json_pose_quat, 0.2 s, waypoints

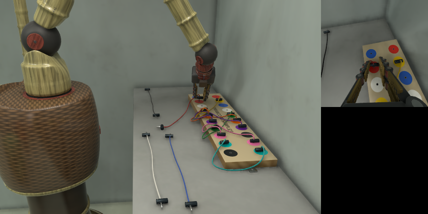R 663 -32 59, 27 55 -79, 89 -45 -1, 29. Base. Camera 55 -1056 475, 35 86 -37, 93 -37 0
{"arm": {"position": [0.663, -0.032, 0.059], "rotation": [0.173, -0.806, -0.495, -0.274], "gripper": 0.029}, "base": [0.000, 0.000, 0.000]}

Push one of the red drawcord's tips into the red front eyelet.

{"arm": {"position": [0.662, -0.031, 0.058], "rotation": [0.125, -0.830, -0.509, -0.193], "gripper": 0.026}}
